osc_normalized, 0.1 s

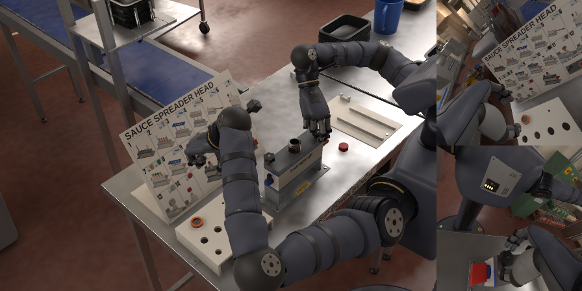R 376 -21 164, 0 1 -100, -82 57 0, 40, tips 15 19 125, 24 75 126, 7 75 125, -10 40 66, -21 39 59. L 462 339 248, 0 0 -100, -100 -8 0, 44, tips 15 -17 124, 24 -76 125, 6 -76 125, -10 -40 66, -22 -39 59. Base. Camera -195 908 1070, 55 -51 -66, -73 -68 -9

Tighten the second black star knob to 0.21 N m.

[0.000, -0.003, 0.003, -0.001, 0.004, 0.335, 0.16, 0.000, 0.000, 0.000, 0.000, 0.000, 0.000, 0.000, 0.000, 0.000, 0.000, 0.000, 0.000, 0.000, 0.000, 0.000, 0.000, 0.000, 0.000, 0.000, 0.000, 0.000, 0.07, 0.000, 0.000, 0.000, 0.000, 0.000, 0.000, 0.000, 0.000, 0.000, 0.000, 0.000, 0.000, 0.000, 0.000, 0.000, 0.000, 0.000, 0.000]
